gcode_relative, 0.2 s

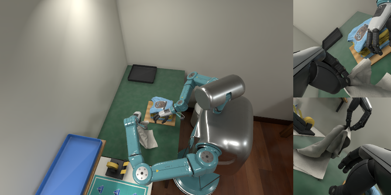R 404 -43 95, 27 31 -91, 85 38 38, 44, tips 15 17 124, 21 76 125, 4 76 126. L 520 65 198, 2 -5 -100, -29 95 -5, 0, tips 17 -42 122, 21 -57 125, 4 -53 123. Base. Camera 203 551 1195, 27 -56 -78, -92 -38 -5

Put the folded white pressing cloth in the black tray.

T1 G91 G1 X0.8 Y4.9 Z-1.9 A-0.7 B0.8 C0.0 S43.5
